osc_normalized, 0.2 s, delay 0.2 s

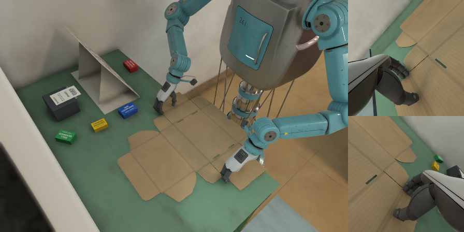R 451 -71 19, -12 -1 -99, 98 13 -12, 52, tips 15 14 124, 21 81 125, 4 80 125. L 399 340 18, -11 -2 -99, -99 -12 11, 51, tips 15 -13 124, 21 -78 125, 4 -80 125. Base. Camera 836 637 849, -34 -58 -74, -87 49 2

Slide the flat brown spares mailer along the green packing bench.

[0.005, 0.000, 0.044, 0.013, -0.024, 0.016, -0.06, 0.000, 0.000, 0.000, 0.000, 0.000, 0.000, 0.000, 0.000, 0.000, -0.029, -0.001, 0.045, -0.005, -0.026, 0.017, -0.06, 0.000, 0.000, 0.000, 0.001, -0.006, 0.000, 0.000, 0.000, 0.000, 0.000, 0.000, 0.000]
